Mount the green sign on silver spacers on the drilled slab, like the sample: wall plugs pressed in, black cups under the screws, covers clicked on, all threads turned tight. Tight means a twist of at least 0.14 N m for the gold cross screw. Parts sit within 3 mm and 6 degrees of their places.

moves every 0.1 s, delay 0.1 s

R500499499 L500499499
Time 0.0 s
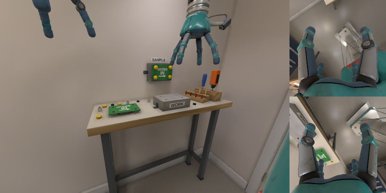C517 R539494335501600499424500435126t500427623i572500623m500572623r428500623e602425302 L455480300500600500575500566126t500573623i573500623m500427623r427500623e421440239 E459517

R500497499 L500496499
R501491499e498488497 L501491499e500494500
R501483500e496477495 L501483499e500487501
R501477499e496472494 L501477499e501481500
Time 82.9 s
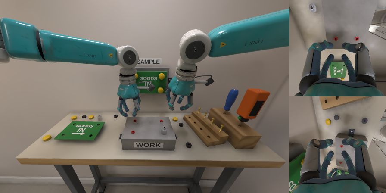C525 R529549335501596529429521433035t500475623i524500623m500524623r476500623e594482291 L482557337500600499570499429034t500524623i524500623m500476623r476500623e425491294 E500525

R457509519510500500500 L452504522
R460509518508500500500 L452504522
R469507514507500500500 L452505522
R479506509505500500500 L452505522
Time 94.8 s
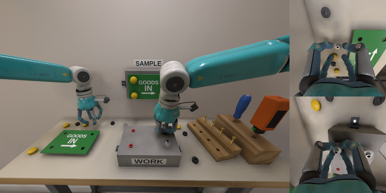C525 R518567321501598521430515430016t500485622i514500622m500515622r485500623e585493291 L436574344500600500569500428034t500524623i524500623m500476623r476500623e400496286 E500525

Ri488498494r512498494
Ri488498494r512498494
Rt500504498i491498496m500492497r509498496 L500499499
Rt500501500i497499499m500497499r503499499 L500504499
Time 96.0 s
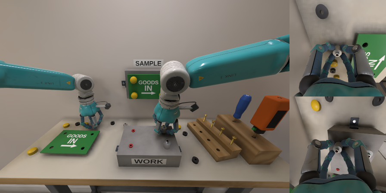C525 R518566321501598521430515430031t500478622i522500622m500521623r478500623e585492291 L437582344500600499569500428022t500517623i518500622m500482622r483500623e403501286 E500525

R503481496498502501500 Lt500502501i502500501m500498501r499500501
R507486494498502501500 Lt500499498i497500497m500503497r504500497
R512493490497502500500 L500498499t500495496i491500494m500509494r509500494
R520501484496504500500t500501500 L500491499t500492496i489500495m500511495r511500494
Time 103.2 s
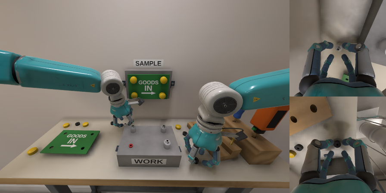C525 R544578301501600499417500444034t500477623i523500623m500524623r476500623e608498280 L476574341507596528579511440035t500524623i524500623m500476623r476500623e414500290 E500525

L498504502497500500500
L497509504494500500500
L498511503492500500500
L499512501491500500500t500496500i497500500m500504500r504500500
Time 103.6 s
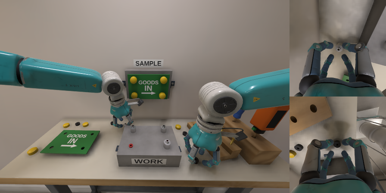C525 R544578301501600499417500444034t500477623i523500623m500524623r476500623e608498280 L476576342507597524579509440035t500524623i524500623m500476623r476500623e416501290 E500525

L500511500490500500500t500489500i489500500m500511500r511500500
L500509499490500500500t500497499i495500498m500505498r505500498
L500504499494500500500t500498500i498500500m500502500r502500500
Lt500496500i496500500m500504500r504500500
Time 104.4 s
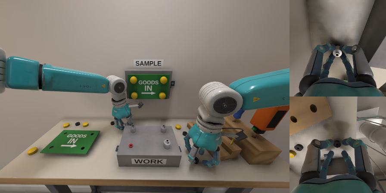C525 R544578301501600499417500444034t500477623i523500623m500524623r476500623e608498280 L475582342507600507580498439019t500516623i517500623m500484624r484500623e424503290 E500525

L500492500507500500500t500492496i488500494m500512494r511500494
L500485498513500500500t500491496i488500494m500513493r512500494
L501480496514500500500t500492496m500512494
L503479494511500500500
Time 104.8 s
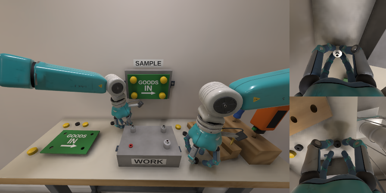C525 R544578301501600499417500444034t500477623i523500623m500524623r476500623e608498280 L475579343507598517579505439016t500514622i515500622m500485623r486500622e419502290 E500525

L502478493506500500500e487494500
L499479492502500500500
L495480492
L492481492
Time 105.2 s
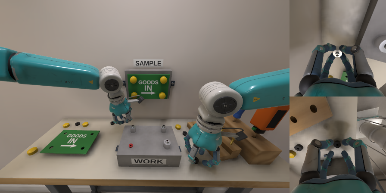C525 R544578301501600499417500444034t500477623i523500623m500524623r476500623e608498280 L476570340507596527579511440016t500514622i515500622m500485622r486500622e412498290 E500525

L492481491
L493479492
L496478493
L499480492
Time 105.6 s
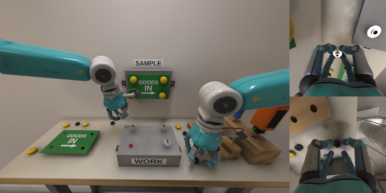C525 R544578301501600499417500444034t500477623i523500623m500524623r476500623e608498280 L473563337507596527579511440016t500514622i515500622m500485622r486500622e406493290 E500525

L502485490499501500500
L506490487497502501500
L512491477495503501500
L517491467494504500500
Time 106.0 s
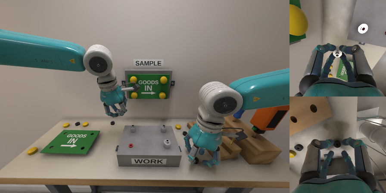C525 R544578301501600499417500444034t500477623i523500623m500524623r476500623e608498280 L473556334507596526579510439016t500514622i515500622m500485622r486500622e405490290 E500525

L521491460493505500500
L522492457492505501500
L520496461493505501500
L516500468494504500500
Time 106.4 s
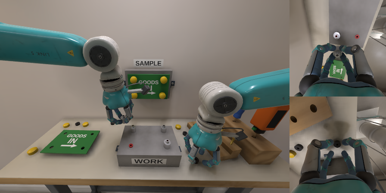C525 R544578301501600499417500444034t500477623i523500623m500524623r476500623e608498280 L482552317508599515574504433016t500514622i515500622m500485622r486500622e408489291 E500525

L511506477495503500500
L507511485496502500500
L504514492
L501515497499501500500
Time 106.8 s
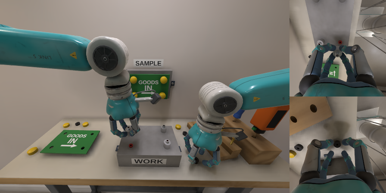C525 R544578301501600499417500444034t500477623i523500623m500524623r476500623e608498280 L487555306508599507571499429016t500514622i515500622m500485622r486500622e412492292 E500525

L500511499
L500506500
L500504499
L500503499
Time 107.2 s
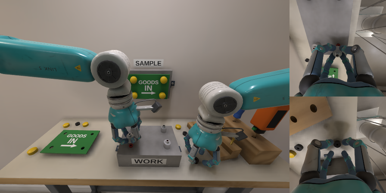C525 R544578301501600499417500444034t500477623i523500623m500524623r476500623e608498280 L488560305508600506570498429016t500514622i515500622m500485622r486500622e413495291 E500525

hold
hold
hold
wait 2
L499504499499500501500
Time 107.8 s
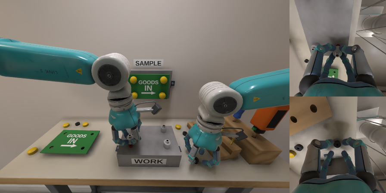C525 R544578301501600499417500444034t500477623i523500623m500524623r476500623e608498280 L488562305508600506570498429016t500514622i515500622m500485622r486500622e413496291 E500525

L499508499499500502500
L500509499
L501508499500500501500
L500506500
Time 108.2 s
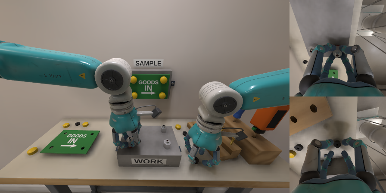C525 R544578301501600499417500444034t500477623i523500623m500524623r476500623e608498280 L487564305506600505570499429016t500514622i515500622m500485622r486500622e414497291 E500525

L500504500
hold
L500500499
hold
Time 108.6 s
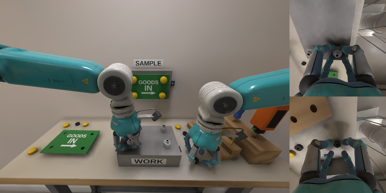C525 R544578301501600499417500444034t500477623i523500623m500524623r476500623e608498280 L487567305506600505570499429016t500514622i515500622m500485622r486500622e415498290 E500525

hold
L500499499t500496498i495500498m500506497r506500498
Lt500501500i499500500m500501500r501500500
Lt500502500i501500500m500499500r499500500
L500499499t500503500i503500500m500497500r497500500
Lt500503500i504500500m500496500r496500500
L500497499t500506500i507500500m500493500r493500500
L500489499t500506500
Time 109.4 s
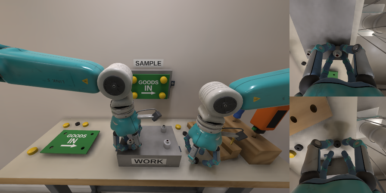C525 R544578301501600499417500444034t500477623i523500623m500524623r476500623e608498280 L487567305506600505570499429022t500518622i518500622m500482623r483500623e415498290 E500525

L499479499r495500500
L497476500500503500500
L494477501500505500500t500505500i505500500m500495500r495500500
L487481502500507501500t500513500i513500500m500487500r487500500
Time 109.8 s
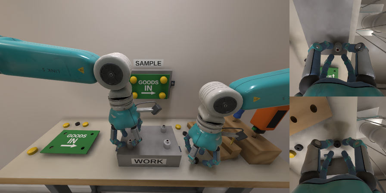C525 R544578301501600499417500444034t500477623i523500623m500524623r476500623e608498280 L487560305506600505569499427033t500523622i523500623m500477623r477500623e413494291 E500525

L477485504500509501500m500487500r487500500
L466490507499513501500
L456494510499515502500
L451497511500516502500
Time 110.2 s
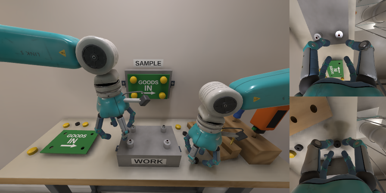C525 R544578301501600499417500444034t500477623i523500623m500524623r476500623e608498280 L477554308505600503557500418057t500535623i535500623m500465623r465500623e405489290 E500525

L450498511500517502500
L449499511500517502500
L449499512500517502500
L449499512500518502500
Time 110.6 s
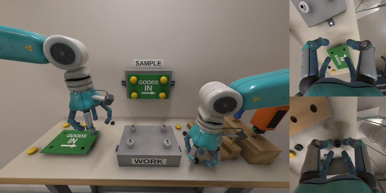C525 R544578301501600499417500444034t500477623i523500623m500524623r476500623e608498280 L455554313503600502535501407060t500536623i536500623m500463623r463500623e389484284 E500525

L451500511499517502500
L457503509499515502500
L463507508500513501500
L474512506500511501500
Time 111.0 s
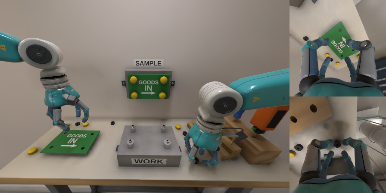C525 R544578301501600499417500444034t500477623i523500623m500524623r476500623e608498280 L434555318501600500511500401060t500536623i536500623m500463623r463500623e378480276 E500525

L484515503500509501500
L493517501500506501500
L498517500
L500510499501501500500
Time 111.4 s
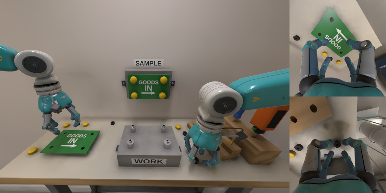C525 R544578301501600499417500444034t500477623i523500623m500524623r476500623e608498280 L426560320500600500499500400060t500536623i536500623m500463623r463500623e376483274 E500525

L500502499
hold
hold
hold
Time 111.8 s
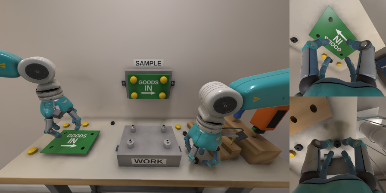C525 R544578301501600499417500444034t500477623i523500623m500524623r476500623e608498280 L426564320500600500497500400060t500536623i536500623m500463623r463500623e376484274 E500525

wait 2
Lt500502501i504500501m500498501r497500501
Lt500511504i518500503m500490503r485500502
Lt500524504i537500499m500477503r465500500
Lt500528501i546500491m500470500r454500492
Lt500524497i537500488m500474497r460500487
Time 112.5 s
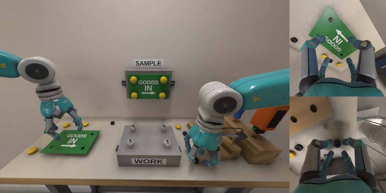C525 R544578301501600499417500444034t500477623i523500623m500524623r476500623e608498280 L426564320500600500497500400081t500548626i553500626m500453626r449500625e376484274 E500525

Lt500515496i523500489r473500485
Li514500491r485500489
Li509500493r492500494
hold
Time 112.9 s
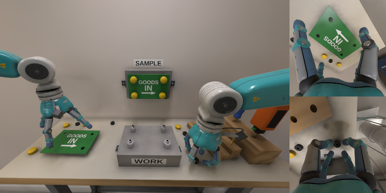C525 R544578301501600499417500444034t500477623i523500623m500524623r476500623e608498280 L426564320500600500497500400126t500572623i591500613m500429623r408500612e376484274 E500525

L500502499t500496501m500503501r498500499
L500509499t500489503i499500500m500512504r502500502
L501517499t500497501i501500499m500503501r500500499
L501522499t500493502i499500500m500512503r501500501
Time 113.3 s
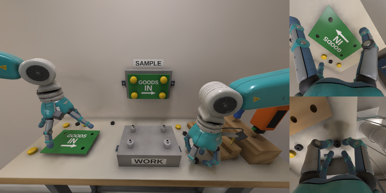C525 R544578301501600499417500444034t500477623i523500623m500524623r476500623e608498280 L426566320500600500497500400124t500568624i595500610m500431624r404500609e377485274 E500525

L501524500t500503498i503500497m500497498r499500499
L500523500t500497500i502500498m500504501r500500501
L500519499500500500500t500504498i504500497m500494497r500500499
L500513499i502500498r499500499
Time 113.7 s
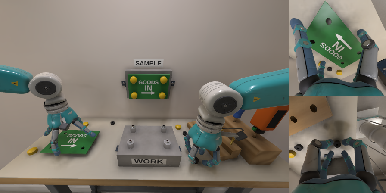C525 R544578301501600499417500444034t500477623i523500623m500524623r476500623e608498280 L426577320500600500497500400117t500566624i593500612m500436625r404500609e379491275 E500525

L500507499t500496499i503500497m500502498
L500501499m500508499
L500498499t500494500m500504500
Lt500497500m500504500
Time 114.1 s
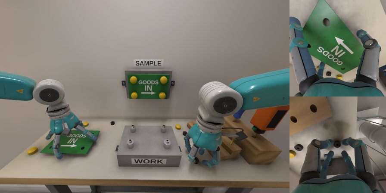C525 R544578301501600499417500444034t500477623i523500623m500524623r476500623e608498280 L426581320500600500497500400112t500563624i595500609m500438624r403500608e380494275 E500525

Lm500498500
Lt500501500m500500499
Lt500496501i499500501m500511501r502500502
Lt500488501i496500503m500523501r505500504
L500495499t500480500i495500504m500531499r505500504
L500489499t500480500i495500504r505500504
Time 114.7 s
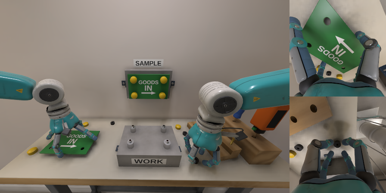C525 R544578301501600499417500444034t500477623i523500623m500524623r476500623e608498280 L426581320500600500497500400105t500560624i594500610m500442624r406500611e380494275 E500525

L500480500t500479500i495500504m500529498r505500504
L501473499i495500504r505500504
L504471498t500481500i494500504m500528498r506500504
L509474499t500483500i494500504m500526499r506500504
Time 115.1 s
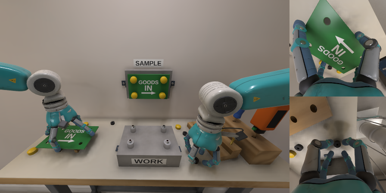C525 R544578301501600499417500444034t500477623i523500623m500524623r476500623e608498280 L426574320500600500497500400104t500559624i589500614m500442624r411500614e378490275 E500525

L518478498t500485501i494500504m500523500r506500504
L528481497t500487501i494500503m500520500
L536484496t500488501i494500503m500518500
L541487496500499500500t500489501i494500503m500516500
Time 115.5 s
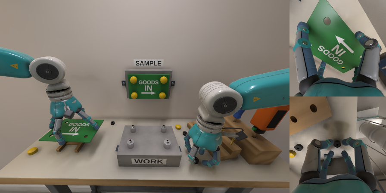C525 R544578301501600499417500444034t500477623i523500623m500524623r476500623e608498280 L434564319500600500497500400105t500560624i585500617m500442624r413500616e380486277 E500525

L543490496t500490501i494500503
L543491496m500515501
L543491496
L543491496
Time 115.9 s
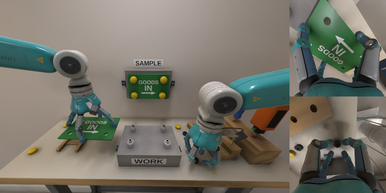C525 R544578301501600499417500444034t500477623i523500623m500524623r476500623e608498280 L455560318500600500498500400105t500560624i582500618m500442624r413500616e391487285 E500525

L543491495t500489501m500516501
L543491495t500487501m500518500
L543491496t500486501m500520500
L543491496500499500500m500521500
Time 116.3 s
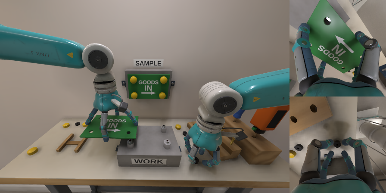C525 R544578301501600499417500444034t500477623i523500623m500524623r476500623e608498280 L471557316500600500498500400105t500560624i582500618m500442624r413500616e405488291 E500525

L543491495m500520500
L543492495
L540495496
L534501496
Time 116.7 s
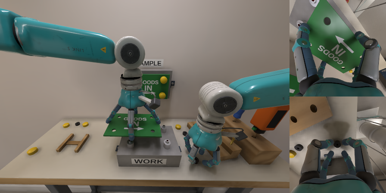C525 R544578301501600499417500444034t500477623i523500623m500524623r476500623e608498280 L492554315500600500499500400105t500560624i582500618m500442624r413500616e422487294 E500525

L525506497
L515511498
L508511499
L503508499
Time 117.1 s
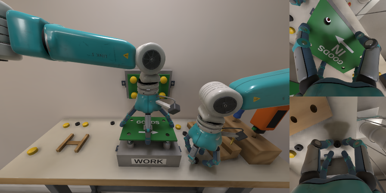C525 R544578301501600499417500444034t500477623i523500623m500524623r476500623e608498280 L502558314499600500499500400105t500560624i582500618m500442624r413500616e434490294 E500525

L501504499
L500503499
L499502499
hold
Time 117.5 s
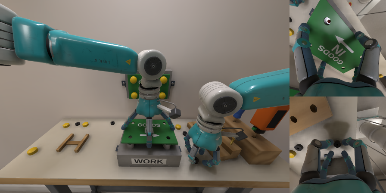C525 R544578301501600499417500444034t500477623i523500623m500524623r476500623e608498280 L503560314500600500499500400105t500560624i582500618m500442624r413500616e435491294 E500525

hold
L500498499
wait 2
L500499499
L500502499500500499500
L499504499
L499504499500499499500
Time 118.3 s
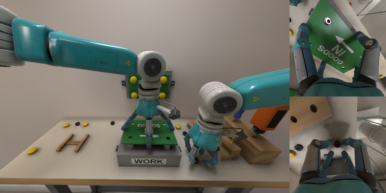C525 R544578301501600499417500444034t500477623i523500623m500524623r476500623e608498280 L503561314500600500499500400105t500560624i582500618m500442624r413500616e435492294 E500525

L500503499
L500503499
L500502499
L500502499
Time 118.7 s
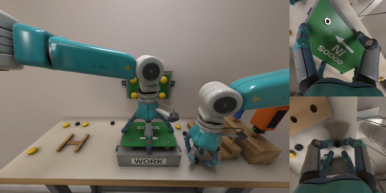C525 R544578301501600499417500444034t500477623i523500623m500524623r476500623e608498280 L502563314501600500500500400105t500560624i582500618m500442624r413500616e434493293 E500525

hold
hold
Lm500518500r505500503
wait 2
R499505500 Lt500491501i497500502m500512501r503500502
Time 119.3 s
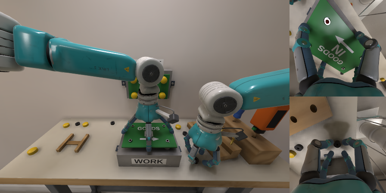C525 R544578301501600499417500444034t500477623i523500623m500524623r476500623e608498280 L502564314501600500499500400105t500560624i582500618m500442624r413500616e434494293 E500525

R499511501t500505500i496500500m500496500r504500500 L500498500t500498500i499500500m500503500r501500501
R499512500t500511500i489500500m500489500r511500500 Lt500501500i499500500m500499500r500500501
R499508500t500504498i494500498m500494498r505500498 Lt500502500i499500500m500498500
R500504499t500503500i497500500m500497500r502500500 Lt500503500i500500501m500497500
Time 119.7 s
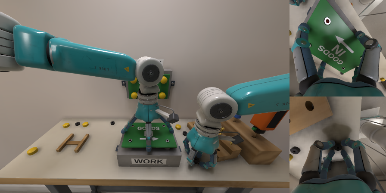C525 R544582301501600499417500444026t500481624i520500623m500520624r479500623e607500280 L502564314501600500500500400107t500561623i582500618m500441623r412500616e434494293 E500525

Rt500503500i496500500m500496500r504500500 L500497499t500505500i502500500m500495500r499500499
Rt500503501i497500501m500497501r503500501 L500489499t500506500i505500497m500493500r496500497
Rt500503500m500496500r504500500 L500481499i510500493m500494500r491500492
Rt500502499i497500499m500497499r502500499 L497477499501498500500i510500493r491500493
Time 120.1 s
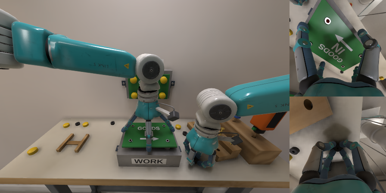C525 R543583301501600499417500444018t500485623i515500623m500516623r484500623e606501280 L502562314501600500499500400118t500567623i584500617m500435623r414500617e434493294 E500525

R501500499t500506497i492500496m500492496r507500496 L493477498500495500500i508500494r494500495
R501494499t500509495i487500493m500487493r511500494 L485479498500492500500i504500496r494500495
R500485499500499500500t500509495i487500493m500487493r512500494 L476482498500490500500i502500498r497500497
R495476502500498500500r511500495e500485506 L464485497500488500500
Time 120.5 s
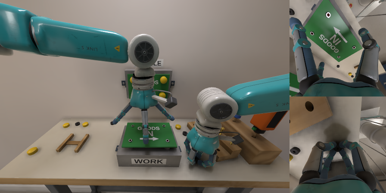C525 R544582301501600499417500444015t500486623i514500623m500515623r485500622e607501280 L499553314501600501506501400124t500569623i594500611m500432623r406500610e429488295 E500525

R491471506500497500500e496482509 L455488495499487500500i502500498
R484467511500496500500 L450490495499485500500i502500498
R478464516500496500500 L449491496500485501500
R474464519500496500500 L449491496500485501500i502500498
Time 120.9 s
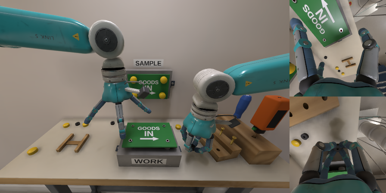C525 R538569305501600499420500440015t500486623i514500623m500514623r485500622e605494283 L478547312501600501529500404124t500569623i593500612m500432623r404500609e411484293 E500525

R471465521500495500500 L450491495499485500500
R470466521500495500500 L449492495499485500500i502500498
R472468520500495500500 L450492495500485501500i504500496
R476475517500496500500 L452494496500485501500
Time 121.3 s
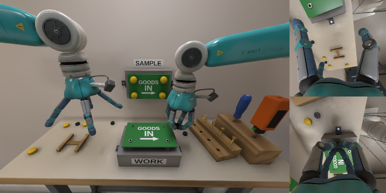C525 R526554315501600499425500434015t500486623i514500623m500514623r486500622e594487290 L455544311501600500550500414124t500569623i591500613m500432623r404500609e391481285 E500525

R482484513500497500500 L457497496499487500500
R487494510501498501500 L466502496499489500500
R492503506 L476506497500492501500
R497511502500499500500 L486511499500494501500
